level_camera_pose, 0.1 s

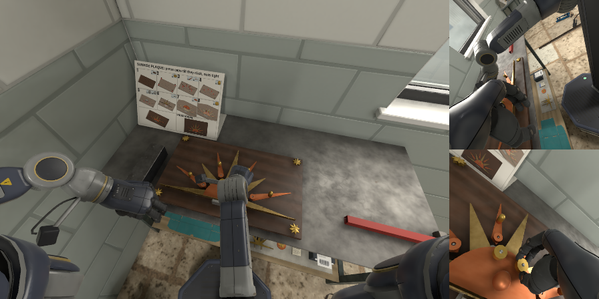R 40 630 311, 0 100 3, 29 -3 96, 13, tips 6 33 123, 25 60 125, 6 62 125, -10 41 59, -21 40 54. L -201 497 155, 4 100 -1, -100 4 1, 32, tips 15 -23 124, 24 -70 126, 6 -71 125, -10 -40 66, -22 -39 60. Base. Head 0 53. Camera 683, 0 80 60, 100 0 0
R510657328500600503529497596013t500500500i500500500m500500500r500500500l500500500 L450624289504600499400504501032t500500500i500500500m500500500r500500500l500500500 B500500500 E500500

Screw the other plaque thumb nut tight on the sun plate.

R510657328502600504534496594000t516527489i496486495m500484493r500501499l500501498 Lt501500500i500499500
